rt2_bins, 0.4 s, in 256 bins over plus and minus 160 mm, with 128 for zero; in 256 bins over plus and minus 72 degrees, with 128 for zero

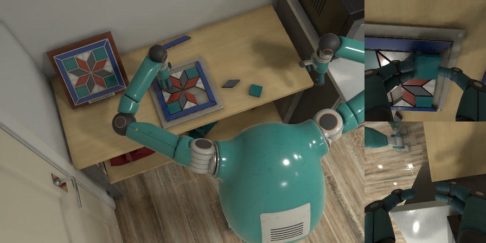R 340 -278 149, -1 0 -100, 100 1 -1, 35, tips 0 -27 129, 12 25 131, -12 25 131. L 515 312 41, 0 0 -100, 99 13 0, 43, tips 0 33 130, 12 -28 130, -12 -28 130. Base. Camera -320 305 1649, 37 -2 -93, -21 -98 -6

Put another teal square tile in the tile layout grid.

0 128 128 128 128 128 128 185 128 128 128 128 128 128 128 128 128 129 128 126 128 128 128 198 128 128 128 128 128 128 128 128 128 128 128 128
